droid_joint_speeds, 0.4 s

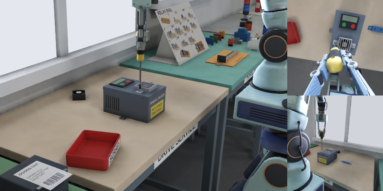R joints -3 13 28 98 -6 71 5, 426 202 279, -1 0 -100, 46 -89 0, 30. Torso joints 381. Base. Camera -253 1296 593, 48 -80 -36, -85 -53 3

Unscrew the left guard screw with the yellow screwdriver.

[-0.09, 0.02, -0.10, 0.03, 0.01, -0.06, 0.80, 0.84, 0.000, 0.000, 0.000, 0.000]
